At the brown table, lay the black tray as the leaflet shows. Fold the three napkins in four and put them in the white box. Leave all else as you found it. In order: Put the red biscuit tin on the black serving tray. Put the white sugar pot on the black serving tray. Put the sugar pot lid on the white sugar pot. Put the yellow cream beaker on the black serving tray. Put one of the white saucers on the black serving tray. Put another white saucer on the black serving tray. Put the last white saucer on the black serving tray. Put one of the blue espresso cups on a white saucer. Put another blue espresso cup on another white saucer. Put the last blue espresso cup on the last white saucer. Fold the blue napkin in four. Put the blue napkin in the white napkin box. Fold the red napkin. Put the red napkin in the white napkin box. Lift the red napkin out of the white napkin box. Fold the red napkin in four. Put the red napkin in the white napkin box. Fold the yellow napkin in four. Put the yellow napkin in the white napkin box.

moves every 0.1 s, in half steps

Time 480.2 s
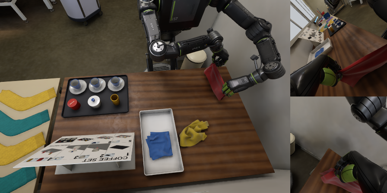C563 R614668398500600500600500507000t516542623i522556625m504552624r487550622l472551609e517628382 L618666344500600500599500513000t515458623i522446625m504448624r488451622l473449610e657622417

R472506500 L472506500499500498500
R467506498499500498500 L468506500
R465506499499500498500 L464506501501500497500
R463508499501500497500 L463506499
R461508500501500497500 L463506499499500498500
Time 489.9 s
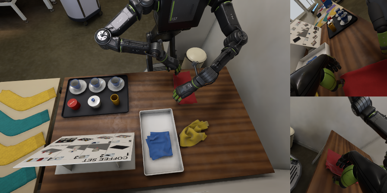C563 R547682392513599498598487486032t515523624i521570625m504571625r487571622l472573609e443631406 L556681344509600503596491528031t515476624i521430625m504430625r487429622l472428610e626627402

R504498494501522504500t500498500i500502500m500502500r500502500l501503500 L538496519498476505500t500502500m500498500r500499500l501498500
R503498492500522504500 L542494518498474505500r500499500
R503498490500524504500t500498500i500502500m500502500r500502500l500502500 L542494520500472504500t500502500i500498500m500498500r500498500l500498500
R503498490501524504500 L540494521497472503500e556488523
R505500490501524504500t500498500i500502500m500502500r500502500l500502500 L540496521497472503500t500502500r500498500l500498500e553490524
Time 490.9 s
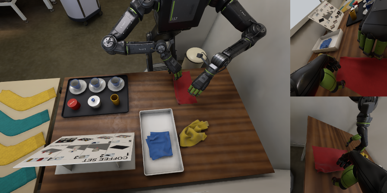C563 R549684384505600497581494442041t515519624i521575625m504575625r487576622l472577609e450640403 L578680354500600500569500573040t515481624i521426625m504426625r487425622l472423610e656626417

R512506480501530502500t500499500i500501500l500501500 L537500528500474500500r500499500l500499500
R513506480501530502500 L535500529500474500500
R513506478501528502500i500501500m500501500r500501500l500501500 L533500530500472500500t500501500i500499500m500499500r500499500
R511508479501528502500e533516485 L531500529500472500500
R512508480501530502500t500499500i500501500l500501500e535516486 L531502531500474500500r500499500l500499500
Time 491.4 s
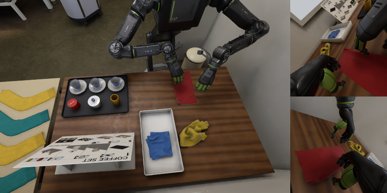C563 R552686378503600497561496421043t515518624i521576625m504576625r487577622l472579609e459646400 L587680362500600500547500588043t515482624i521424625m504424625r487424622l472422610e664628425

R512506480501530502500e536518488 L533502530500474500500
R512506480500528500500r500501500l500501500 L533500530500474500500t500501500i500499500m500499500r500499500l500499500
R510508481500526500500 L531502529502474499500
R508508482501524502500 L530500527501474497500r500499500l500499500
R507510486501520502500m501501500 L525500525499478498500
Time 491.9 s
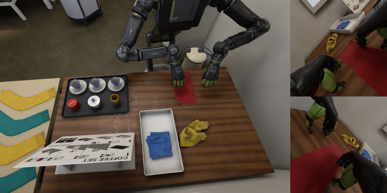C563 R555688373502600497540497409044t514517624i521577625m503576625r487578622l472579609e469651397 L596681369500600500526500597045t515483624i521423625m503423625r487423622l472421610e669630432

R506512489500516500500 L521500520500484500500e512496515
R504514494500510500500 L514500514500490500500
R500514496500508500500 L507500508500494500500
R499514498500506500500
R502512499500504500500 L499498503
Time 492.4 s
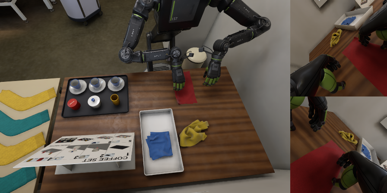C563 R556693370501600498528498404045t514517624i521577625m504577625r487578622l472580609e472654398 L600682373499600500515500599045t515483624i521423625m503423625r487423622l472421610e671630435

R502512499
R500512500
R498510501
R498508501
R498506501
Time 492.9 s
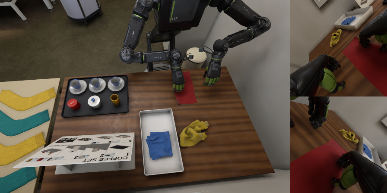C563 R557696370500600498528498404045t514517624i521577625m504577625r487578622l472580609e473655398 L600682373500600500515500599045t515483624i521423625m503423625r487423622l472421610e671630435

R499506503
Rt501499500
R498506501500502500500
hold
hold
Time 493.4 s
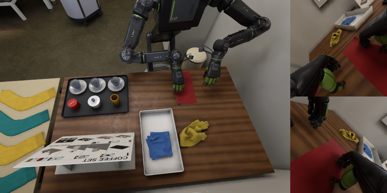C563 R557697369501600498527498404045t514517624i521577625m504577625r487578622l472580609e473655399 L600682373500600500515500599045t515483624i521423625m503423625r487423622l472421610e671630435

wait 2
Rt502499501
L498498501
hold
L498498501
Rt502500500
hold
Rt502505500i500495500m500495500r500494500l500494500
Rt501505500
Ri500495500m500495500r500494500l500494500
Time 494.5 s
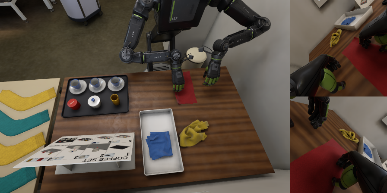C563 R557697369501600498527498404039t515518624i521572625m504573625r487572622l472574609e473655399 L600682373500600500515500599045t515483624i521423625m503423625r487423622l472421610e671630434

R499506503t500505500i500495500m500495500r500494500l500494500
Ri500495500m500495500r500494500l500494500
Rt501505500i500495500m499495500r500494500l500495500
Rt501506500i500495500m499495500r500494500l500495500
Rt501506500i500495500m500495500r500494500l501495500
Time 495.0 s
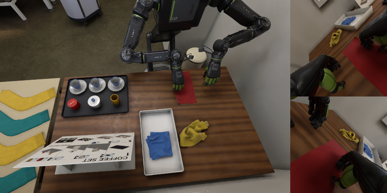C563 R557697370501600498527498404029t514521625i521565625m504565625r487563622l472566609e473655399 L600682373500600500515500599045t515483624i521423625m503423625r487423622l472421610e671630434

Rt501506500i500495500m500495500r500494500l501495500
Rt501507500i500495500m500495500r500494500l500495500
Rt501507500i500495500m500495500r500494499l500495500
Rt501508500i500495500m500495500r500494499l500495500
Rt501508500i500495500m500494500r500494500l500495500
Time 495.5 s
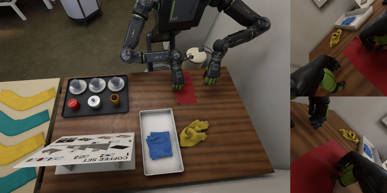C563 R557697370501600498527498404015t514527625i521557626m504558626r487553621l472558609e473655399 L600682373500600500515500599045t515483624i521423625m503423625r487423622l472421610e671630434

Rt501509500i500494500m500494500r500495500l500495500
Rt501509499i500494500m500494500r500495500l500495500
Rt501509499i500494499m500494499r500496500l500495500
Rt500508499i500494498m500494499l500495500
Rt500504499i500497499m500497499
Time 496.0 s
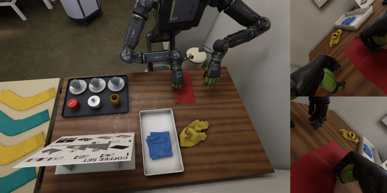C563 R557697370501600498527498404000t515535625i521550625m504550626r487547622l472550609e473655399 L600682373500600500515500599045t515483624i521423625m503423625r487423622l472421610e671630434

Rt501511497i499494498m501497499
Rt502520493i499490496m501495497
Rt503526489i499486494m501493496
hold
hold
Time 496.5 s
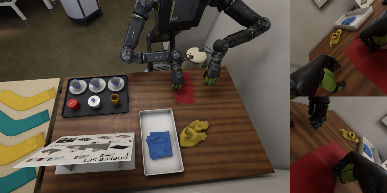C563 R557697370501600498527498404000t515536625i526547625m504550625r487547622l472549609e473655399 L600682373500600500515500599045t515483624i521423625m503423625r487423622l472421610e671630434

Ri494490496
Rt503529488i493489495m500491496
Rt504531487i494487494
R496504501t504530487i494488494m501492496l500501500
R496502501t503521492i496494497m501497498r500503500l500504500
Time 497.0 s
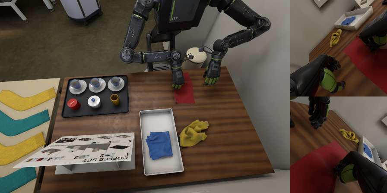C563 R557697370501600498527498404000t514537625i523546624m504550626r487547622l472549609e473655399 L600682373500600500515500599045t515483624i521423625m503423625r487423622l472421610e671630434

R498500501t502506498i498504500m500505499r500510501l500507500
R499498503t501497500i499512502m500510500r501509500l500511500
R501494502i498511500r500510500
R501490502t501491500i498513499m500510500r500508499l501507500
R500488500t500493500i499508499r500508500l500508500
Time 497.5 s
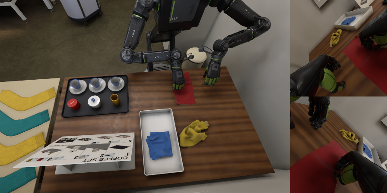C563 R557696370501600498527498404015t515532624i520562625m504562625r487561621l473562609e473655398 L600682373500600500515500599045t515483624i521423625m503423625r487423622l472421610e671630434

R500488500500502500500t500494500i500506500m500506500r500507500l500508500
R500488500500504500500t500493501i501506501m500506501r500508500l500509500
R500488500t500495500
R500488500500504500500t500493500i500506500m500506500r500506500l500506500e503492492
R500488500
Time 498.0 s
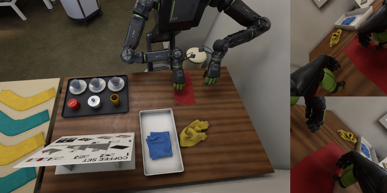C563 R557693369500600498524498403033t515523624i521571625m504571625r487572622l472574609e474654397 L600682373500600500515500599045t515483624i521423625m503423625r487423622l472421610e671630434

R500488500500502500500t500494500i500506500m500506500r500505500l500505500
R500490500500502500500r500504500l500504500
R500494500t500494500i500506500m500506500r500506500l500506500
R500496500m500504500
R499498498t500494500i500505500m500505500r500506500l500505500
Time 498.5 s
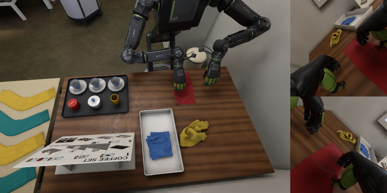C563 R557691369500600498523498403048t515515624i521579625m504579625r487579622l472581609e475653396 L600682373500600500515500599045t515483624i521423625m503423625r487423622l472421610e671630434

R499500498r500504500
hold
hold
Rt500497500i500503500m500503500r500503500l500503500
hold
R500500500
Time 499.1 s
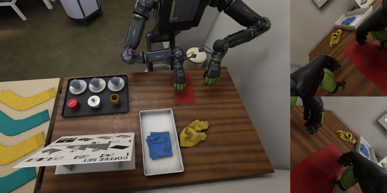C563 R557692368500600498523498403058t514510625i521583625m504583625r487584622l472586609e475654396 L600682373500600500515500599045t515483624i521423625m503423625r487423622l472421610e671630434

Ri500501500m500501500
Rt501497500i500504500m500504500r500503500l501501500
hold
Rt500497500
R498500501l500502500
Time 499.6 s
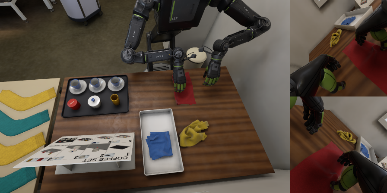C563 R558692368500600498523498403065t515507625i521587625m504587625r487587622l473588609e476654396 L600682373500600500515500599045t515483624i521423625m503423625r487423622l472421610e671630434

Rt500497500i500502500m500502500r500503500l500504499
R500500500
R500504500t500497500i500502500m500502500l500502499
R500508500
R498510501t500499500m500501500
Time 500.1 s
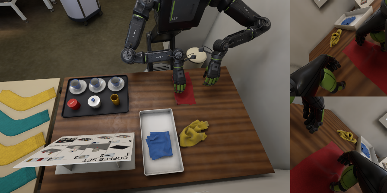C563 R558694368500600498523498403071t515503625i521590625m504590625r487590622l473589609e476654397 L600682373500600500515500599045t515483624i521423625m503423625r487423622l472421610e671630434

R499510503499502498500
R499512503
R498512501
R498508501
R499506503
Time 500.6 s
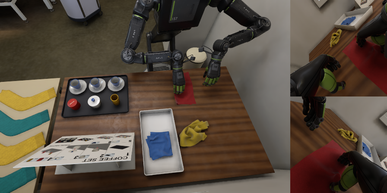C563 R558697368501600498522497402072t515503625i521590625m504590625r487590622l473589609e475655398 L600682373500600500515500599045t515483624i521423625m503423625r487423622l472421610e671630434

hold
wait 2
Rt500501500i500499500m500499500r500495500l499499500
Rt501507500i500496500m500498500r500494500l499498500
Rt501513500i500493500m500496500l499499500
R498502501498500501500t501514500i500493500m500496500r500497500l499500499
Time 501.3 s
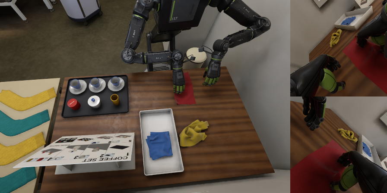C563 R558697368501600498522498402062t515509624i521584625m504587625r487585622l473583611e475656398 L600682373500600500515500599045t515483624i521423625m503423625r487423622l472421610e671630434

Ri500494500m500495500r500496500l499499499
Ri500496500m500495500r500494500l499497498
Rl500496499
Rt500500499i500501500m500499500r500499500l500501499
Rt500496500i500504500m500502500r500505500l500507499
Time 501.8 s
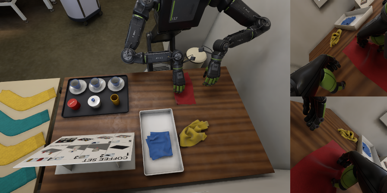C563 R558697368501600498522498402052t515515624i521580625m504582625r487579622l473580610e475655398 L600682373500600500515500599045t515483624i521423625m503423625r487423622l472421610e671630434

Rt500493500i500505500m500503500r500507500
Ri500504500m500503500l500506499
Rt500493500
Rt500494500
hold
